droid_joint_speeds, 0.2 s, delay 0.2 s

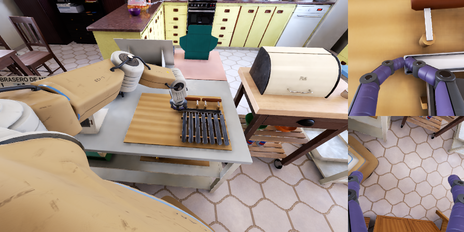R joints 37 127 15 138 -69 47 -162, 247 -378 433, 42 11 -90, 64 -74 21, 126, tips 0 -74 146, 0 74 147. L joints 81 23 -114 56 -50 -16 -116, 568 340 27, 39 20 -90, 46 -89 0, 0, tips 0 5 144, 0 -7 146. Torso joints 544. Base. Head 34 49. Camera 82 42 611, 54 37 -75, 56 -83 0

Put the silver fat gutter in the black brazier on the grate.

[0.01, 0.00, 0.00, 0.00, 0.00, 0.00, 0.00, 0.00, 0.000, 0.000, 0.000, 0.000, 0.000, 0.000, 0.06, 0.41, -0.04, 0.42, 0.09, -0.10, -0.06, 1.00, 0.000, 0.000, 0.000, 0.000, 0.000, 0.000, 0.000, 0.000, 0.000, 0.00, 0.00, 0.00]
